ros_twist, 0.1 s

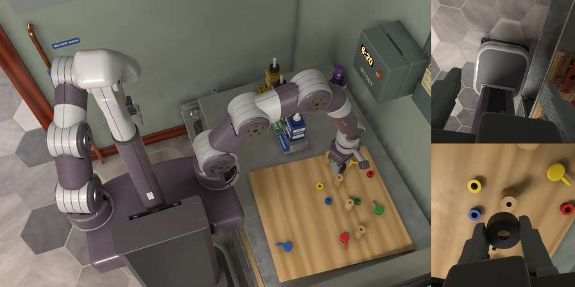R 46 -602 150, -1 -1 -100, 37 -93 0, 37. L 411 47 218, 0 0 -100, 0 -100 0, 94. Base. Camera -597 -76 1511, 54 -10 -84, -29 -95 -8

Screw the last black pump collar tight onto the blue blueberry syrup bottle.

right_twist: {linear: {x: 0.208, y: 0.057, z: 0.093}, angular: {x: 0.00, y: -0.01, z: 1.30}}
right_gripper: {position: 0.033}
left_twist: {linear: {x: 0.000, y: 0.000, z: 0.000}, angular: {x: 0.00, y: 0.00, z: 0.00}}
left_gripper: {position: 0.094}
cmd_vel: {linear: {x: 0.000, y: 0.000}, angular: {z: 0.00}}
